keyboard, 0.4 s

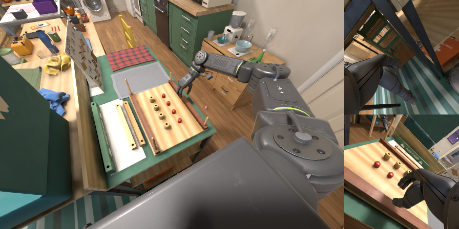R 70 513 490, -1 100 -5, -89 -3 -45, 32, tips 13 17 104, 20 62 106, 5 61 105, -9 34 55, -18 33 50. L -325 715 -142, 0 100 0, 47 0 -88, 81, tips 13 10 103, 18 -89 104, 3 -90 105, -11 -90 102, -24 -88 86. Base. Camera 1431, 0 83 56, 100 0 0

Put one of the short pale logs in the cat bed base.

R> a71 r4 s32 q1 j1
